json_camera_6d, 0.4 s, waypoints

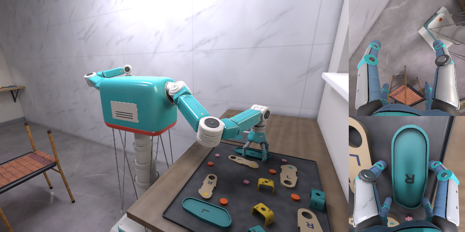R 400 187 900, 5 94 33, 97 -12 21, 109, tips 0 -61 123, 61 0 123, 0 61 123, -61 0 123. L -374 -185 1562, 5 94 33, 87 12 -48, 126, tips 0 73 123, 73 0 123, 0 -73 123, -73 0 123. Base. Camera 509, -5 -94 -33
{"right": {"position": [0.400, 0.187, 0.900], "rotation": [-0.238, -0.308, 0.921, 0.970, -0.121, 0.210], "gripper": 0.109, "thumb": [0.000, -0.061, 0.123], "index": [0.061, 0.000, 0.123], "middle": [0.000, 0.061, 0.123], "ring": [-0.061, 0.000, 0.123]}, "left": {"position": [-0.374, -0.185, 1.562], "rotation": [0.492, -0.307, 0.815, 0.870, 0.123, -0.478], "gripper": 0.126, "thumb": [0.000, 0.073, 0.123], "index": [0.073, 0.000, 0.123], "middle": [0.000, -0.073, 0.123], "ring": [-0.073, 0.000, 0.123]}, "base": [0.000, 0.000, 0.000]}

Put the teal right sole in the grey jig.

{"right": {"position": [0.403, 0.185, 0.905], "rotation": [-0.238, -0.307, 0.921, 0.970, -0.121, 0.210], "gripper": 0.110, "thumb": [0.000, -0.062, 0.123], "index": [0.061, 0.000, 0.123], "middle": [0.000, 0.062, 0.123], "ring": [-0.061, 0.000, 0.123]}, "left": {"position": [-0.374, -0.185, 1.562], "rotation": [0.492, -0.307, 0.815, 0.870, 0.123, -0.478], "gripper": 0.126, "thumb": [0.000, 0.073, 0.123], "index": [0.073, 0.000, 0.123], "middle": [0.000, -0.073, 0.123], "ring": [-0.073, 0.000, 0.123]}, "base": [0.000, 0.000, 0.001]}
